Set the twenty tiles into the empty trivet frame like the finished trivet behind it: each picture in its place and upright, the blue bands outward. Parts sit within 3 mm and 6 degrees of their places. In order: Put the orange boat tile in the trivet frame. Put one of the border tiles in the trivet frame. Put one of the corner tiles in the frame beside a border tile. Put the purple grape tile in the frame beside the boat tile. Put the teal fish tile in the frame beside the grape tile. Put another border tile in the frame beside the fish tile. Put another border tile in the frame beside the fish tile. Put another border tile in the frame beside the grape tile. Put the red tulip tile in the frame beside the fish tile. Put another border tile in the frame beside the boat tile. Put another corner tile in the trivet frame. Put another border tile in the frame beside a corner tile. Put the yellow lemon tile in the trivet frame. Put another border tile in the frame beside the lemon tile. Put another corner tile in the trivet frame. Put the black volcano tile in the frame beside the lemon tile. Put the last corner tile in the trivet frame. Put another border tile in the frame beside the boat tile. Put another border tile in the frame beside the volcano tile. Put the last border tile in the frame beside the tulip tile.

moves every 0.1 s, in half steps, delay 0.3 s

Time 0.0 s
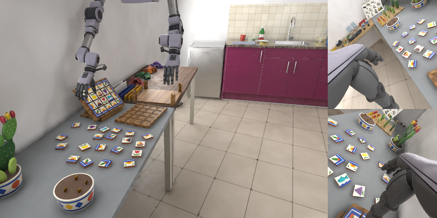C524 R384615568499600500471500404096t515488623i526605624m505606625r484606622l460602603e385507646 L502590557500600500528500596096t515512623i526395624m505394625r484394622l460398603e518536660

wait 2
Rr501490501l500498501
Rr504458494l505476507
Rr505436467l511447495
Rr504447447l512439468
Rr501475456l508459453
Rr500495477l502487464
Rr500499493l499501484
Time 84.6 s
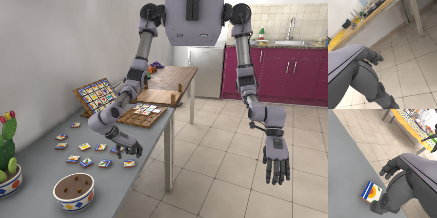C524 R452654467500600500599500516064t515507624i524586626m505587626r489540566l473537559e461579528 L593645426500600500521500598096t515512623i526395624m505394625r484394622l460398603e601592530

R500514500t500506500i499492500m500492500r500500501l500500501
R500508500t500509500i499490500m500490500
Rt500511500i499489500m500489500
Rt500510500i500495500m500494500
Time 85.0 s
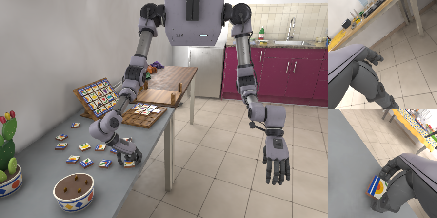C524 R451662467500600500599500515056t515511624i524583625m505582626r489540566l473537560e460574521 L594645426500600500521500598096t515512623i526395624m505394625r484394622l460398603e601592530

Rt501502499i500499499m500499499
Rt501508498i500497499m500497498r500500498l500500498
R500498500t502513498i500494499m500494498r500500497l500500497
R500484500t501514498
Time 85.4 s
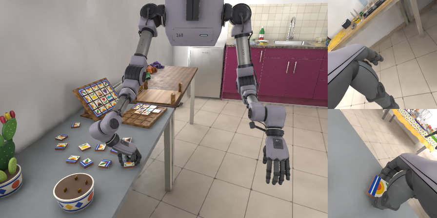C524 R452663467500600500599500516044t514516625i523576626m505576626r489540566l473537560e459573520 L594645426500600500521500598096t515512623i526395624m505394625r484394622l460398603e601592530

R500470500t501515498i499492499m500492498r500500497l500500497
R498464508r500500497
R497462516502498501500l500500498
R493454538502496501500r500500497l500500498
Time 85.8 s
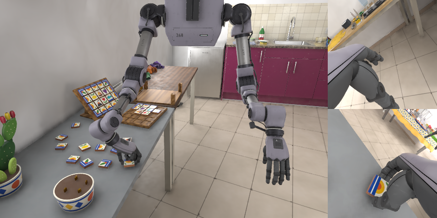C524 R451660467500600500599500515044t515517624i523576625m505576625r489540564l473537557e460575522 L593645426500600500521500598096t515512623i526395624m505394625r484394622l460398603e601592530

R490446562500494500500
R484462597501490498500r500501497l500501498
R480482623501488498500
R478496631502486499500
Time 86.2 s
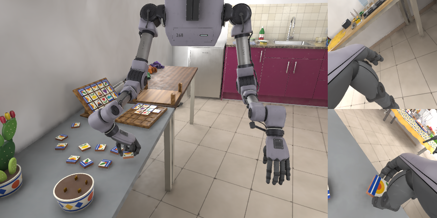C524 R450650473499600500598501517043t515517624i523576625m505576625r489540560l473537554e460582532 L594645426500600500521500598096t515512623i526395624m505394625r484394622l460398603e601592530

R478500631502482499500r500501498l500501498
R477500633501478498500
R476500631500478500500
R476502632502474501500r500501499l500501499
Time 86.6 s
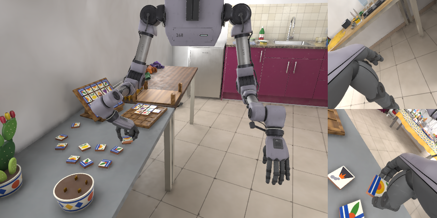C524 R446647499500600500596500527043t515517624i523576625m505576625r488541558l473538553e455590558 L594645426500600500521500598096t515512623i526395624m505394625r484394622l460398603e602592530

R478502631502472499500
R479500627501470498500
R479500629501466498500
R479500629502462499500
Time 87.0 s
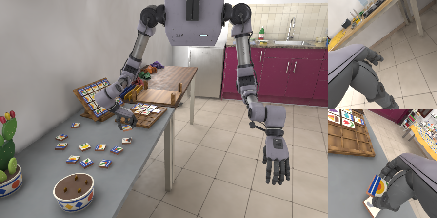C524 R441647528499600500589501545043t515517624i523576625m505576625r488542556l472539551e445587586 L593645426500600500521500598096t515512623i526395624m505394625r484394622l460398603e602592530

R482502632502460501500
R484504633500460500500
R485504629500460500500
R486508617500462500500
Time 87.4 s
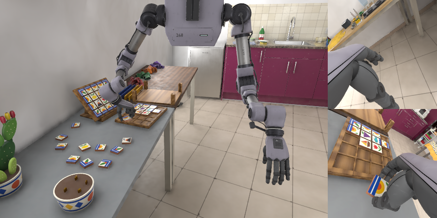C524 R437647557500600500574500567043t515517624i523576625m505576625r488543556l472540551e436574608 L593645426500600500521500598096t515512623i526395624m505394625r484394622l460398603e601592530

R488514605502464499500
R492514577502474501500
R495512553500482500500
R497508524500492500500
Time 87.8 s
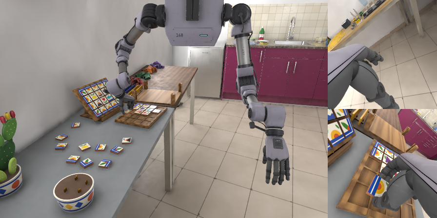C524 R434648584500600500551500586043t515517624i523576625m505576625r488543556l472540551e431557625 L593645426500600500521500598096t515512623i526395624m505394625r484394622l460398603e601592530

hold
hold
hold
R500518500t500511498i500494499m500494499
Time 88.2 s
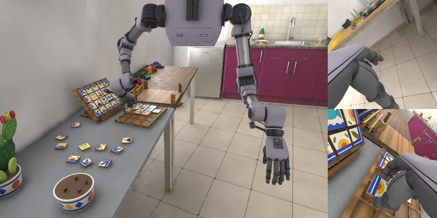C524 R433651594500600500541500591043t515517624i523576625m505576625r488543556l472540551e434553631 L593645426500600500521500598096t515512623i526395624m505394625r484394622l460398603e601592530

R500534500500498500500t500504500i500498500m500498500
R502532499t500499500i500501500m500501500
R501520498
R498510499
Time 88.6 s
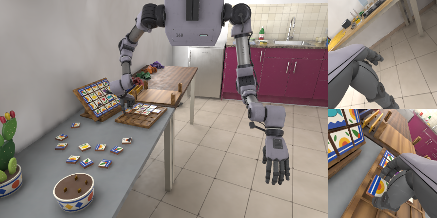C524 R433653594500600500541500591043t515517624i523576625m505576625r488543556l472540551e437555631 L593645426500600500521500598096t515512623i526395624m505394625r484394622l460398603e601592530

Rt501500500i500501500m500501500
R500502500t500498500i500503500m500503500
Rt500494500i501506500m500506500r500499502l500499502
Rt500495500r500499505l500499504
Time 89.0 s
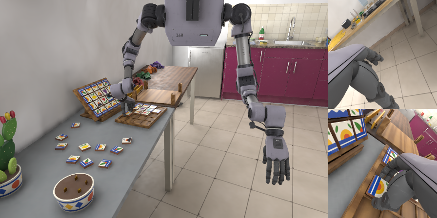C524 R433657593500600500541500591047t515515624i523577625m505577625r488543556l472540551e442561630 L593645426500600500521500598096t515512623i526395624m505394625r484394622l460398603e601592530

Rr500499506l500499505
R500496500r500499506l500499505
R500482500r500499505l500499505
R498470499499502502500t500499500i500501500m500501500r500499504
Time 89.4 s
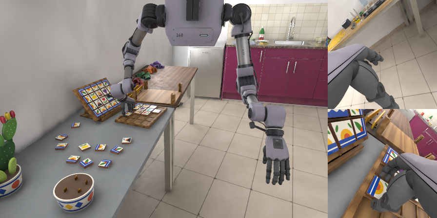C524 R433657593500600500541500591057t515511624i524582625m505583625r488541559l473539553e443561630 L593645426500600500521500598096t515512623i526395624m505394625r484394622l460398603e601592530

R495464490499510502500t500496500i500504500m500504500
R493466475500520500500l500500501
R487470450501540498500
R482476428501558498500
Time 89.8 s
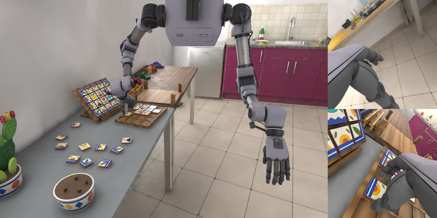C524 R433653593499600500542500591058t515510624i524583625m505583625r489540565l473538559e439558631 L594645426500600500521500598096t515512623i526395624m505394625r484394622l460398603e601592530

R475486409500572500500
R473496400498580499500
R474500398498584499500
R472500398498584499500
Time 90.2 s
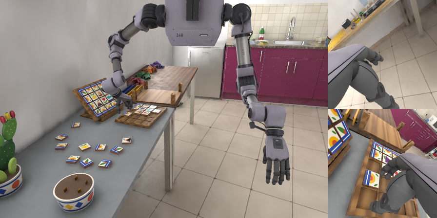C524 R430647581499600501570500572065t515507624i524587625m505587625r489540566l473538559e421548623 L593645426500600500521500598096t515512623i526395624m505394625r484394622l460398603e601592530

R472500398498582499500
R472500396498584499500
R472500396498584499500
R474502398498584501500
